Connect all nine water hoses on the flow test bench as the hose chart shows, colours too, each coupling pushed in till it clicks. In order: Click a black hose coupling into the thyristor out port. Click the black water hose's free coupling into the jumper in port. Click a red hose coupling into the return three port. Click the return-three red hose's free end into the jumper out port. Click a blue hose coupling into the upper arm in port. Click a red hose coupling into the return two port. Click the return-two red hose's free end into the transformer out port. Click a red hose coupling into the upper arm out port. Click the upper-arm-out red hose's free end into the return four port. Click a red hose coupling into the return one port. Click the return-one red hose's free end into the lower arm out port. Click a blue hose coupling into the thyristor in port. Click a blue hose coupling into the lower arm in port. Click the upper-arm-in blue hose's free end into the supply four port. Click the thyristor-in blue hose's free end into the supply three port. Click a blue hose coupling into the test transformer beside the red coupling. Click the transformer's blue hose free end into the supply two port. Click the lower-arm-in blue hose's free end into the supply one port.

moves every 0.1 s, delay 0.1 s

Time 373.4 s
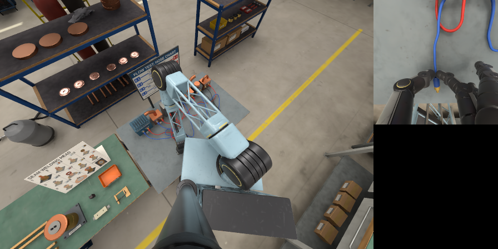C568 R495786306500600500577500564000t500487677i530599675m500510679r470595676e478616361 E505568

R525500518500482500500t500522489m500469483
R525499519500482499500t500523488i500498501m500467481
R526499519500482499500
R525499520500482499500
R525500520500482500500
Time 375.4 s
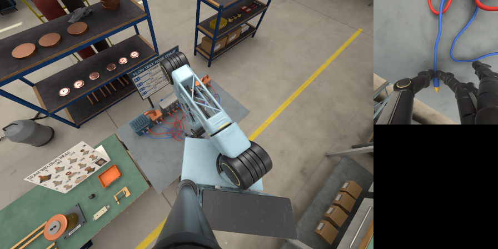C568 R522785327501600500518500598000t500487677i530594676m500510679r470594677e487612367 E505568

R517499509500496497500t500515493m500479490
R518499509500496497500
R518499509500495497500m500478489
R519500508500495498500t500517492m500476488
R519500509500495498500t500518492m500475487
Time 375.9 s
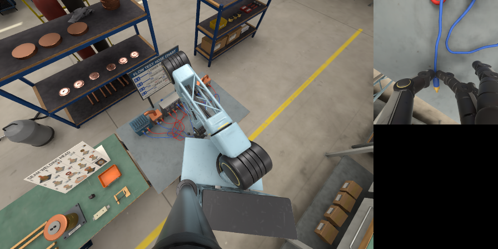C568 R530785331505600500511499599000t500487677i530594676m500510679r470594677e489612368 E505568

R519500509499496497500t500520490m500472485
R518499509499496497500t500521490m500470484
R518499509500496497500t500522489m500469482
R517500508500496497500
R516500507500496497500t500517492i500499501m500476488r500499500
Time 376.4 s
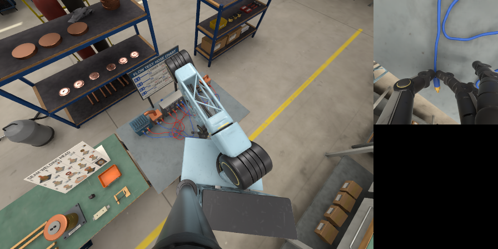C568 R540784336509600500503500600000t500487677i530594676m500509679r470594677e492613370 E505568

R510500505t500512495i500498501m500484493r500498500
Ri500499500r500499500
Rm500483492r500501500
Ri500501499
R500499501500498500500t500513494m500482491
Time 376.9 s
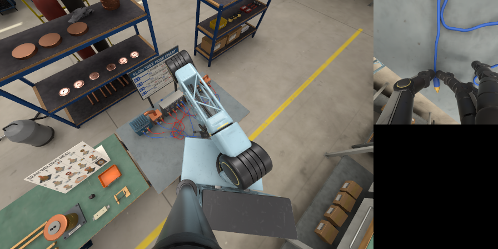C568 R543785338511599500500500600000t500487677i530593677m500510679r470593677e493613370 E505568

R497495511500491500500i500501500m500481491e493493495
R493491522500482501500t500514494e487487491
R488487531500474501500m500480491r500500499
R485485534500469501500t500516493m500477489
R481484535500467501500t500518491m500474486
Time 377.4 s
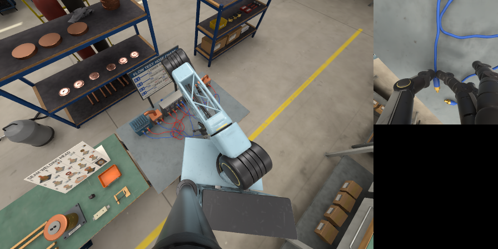C568 R540781348509600503472500596000t500487677i530594676m500509679r470593677e487607366 E505568

R478483532499466501500t500520490m500471484r500501500
R474483529499466501500t500522489m500469482
R471482527500466501500t500523488m500467481e483479482
R468483523500466501500e482480481
R466483520499466500500e484480481
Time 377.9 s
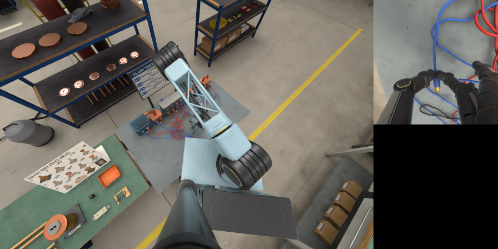C568 R529773362505600506426500567000t500487677i530594676m500509678r470595676e481597360 E505568

R465484519499467500500e489480484
R464485518499467500500e492481486
R462487516499466500500e493482487
R461488514499466500500e496484489
R461489514499466500500e499484492
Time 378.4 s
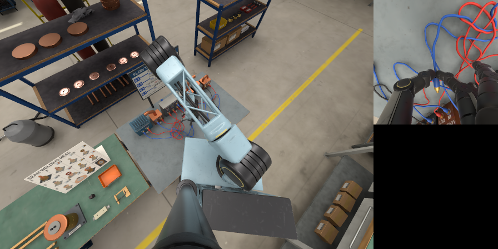C568 R509765372501600505400500506000t500487677i530594676m500508678r470595676e475585351 E505568

R462489514499467500500e503485496
R464491518499468500500e498491494
R469493520499470500500e484500485
R471498523499475500500e477511483
R472504528499481500500m500469482
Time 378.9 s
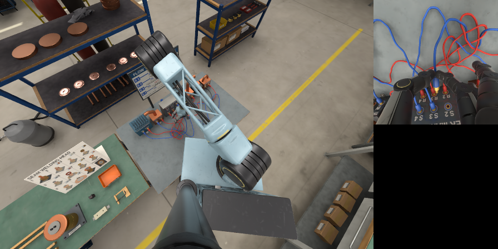C568 R492761380499600503411500455000t500487677i530594676m500508678r470595676e473581347 E505568

R476509528500489500500
R481511525500495500500
R487508515
hold
R499500501
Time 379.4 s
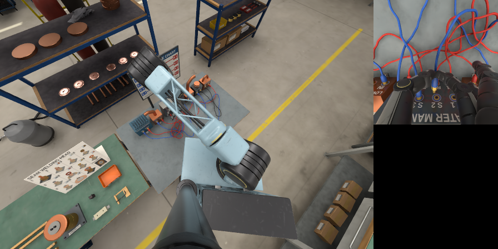C568 R481764392499600501421500439000t500488676i530594676m500507678r470595676e464591343 E505568

hold
hold
R497499501500498499500
R495499502499496499500
R493499502499495498500
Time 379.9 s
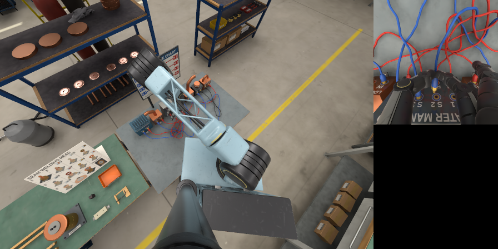C568 R480764392499600501421500438000t500488676i530594676m500507678r470595676e464591342 E505568

R495500504499496498500
R495500504
R495500505499499500500
R496499506
R496500505
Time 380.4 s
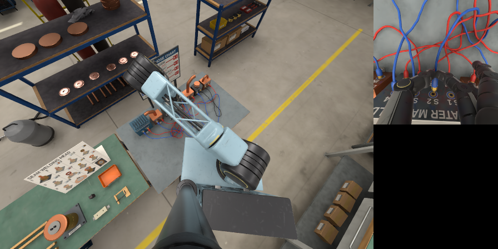C568 R477764394501600499425500434000t500488676i530594676m500507678r470595676e460594339 E505568

R495500505
R496500505
hold
hold
R498499502t500520490i500501500m500473484r500501500
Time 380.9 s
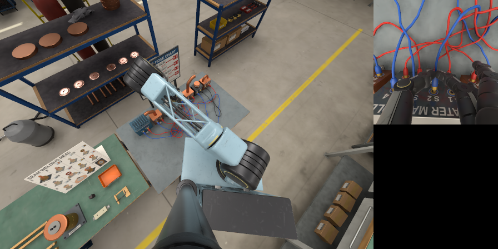C568 R476764396501600499425500434000t500488676i530594676m500507678r470595676e459596339 E505568

Rt500521490i500502499m500472484r500501499
Rt500517492i500503499m500477488r500502499
R498499503502499502500t500514494i500505498m500482491r500505497
R498499504503499503500t500510496i500508496m500488495r500508496
R497499506504499503500t500507497i500510494m500493497r500511494
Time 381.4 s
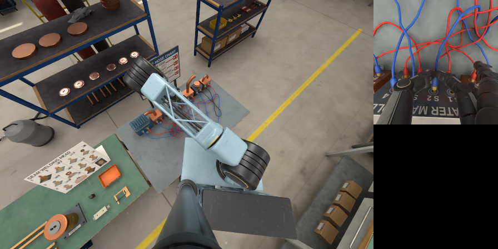C568 R475764396500600499425500433000t500487676i530598675m500507678r470597675e460596339 E505568

R495498507i500511493r500511494
R492498508502499501500i500510494r500510494
R492499508i500507496m500493497r500507496
R494500507t500506497m500491496
R495500507t500507497m500490495r500501499
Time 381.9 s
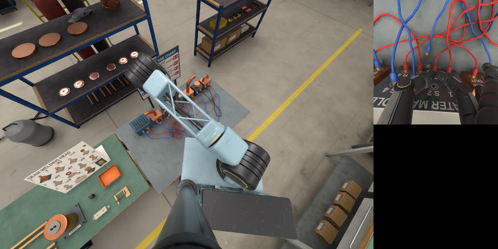C568 R473764399498600503426501432000t500489676i530613666m500507678r470612667e462594341 E505568

R496500505t500508497i500499501m500488495r500499500
R499500502t500509497m500487495r500498501
R504500495t500509496m500486494r500498501
R508500491t500510496i500500499m500485493r500498501
R507500492t500504498i500494504m500494497r500492505
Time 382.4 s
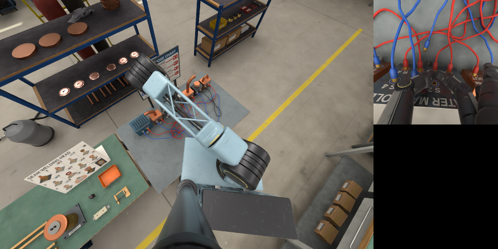C568 R472764400498600503427500432000t500489676i530613667m500507678r470612667e461595341 E505568

R504499496t500502499i500495503m500497499
Ri500495503m500497498r500497502
Rt500502498i500499500r500502499
R501500499m500497498r500503498
R506501494499503500500t500499499i500506496m500500499r500507496
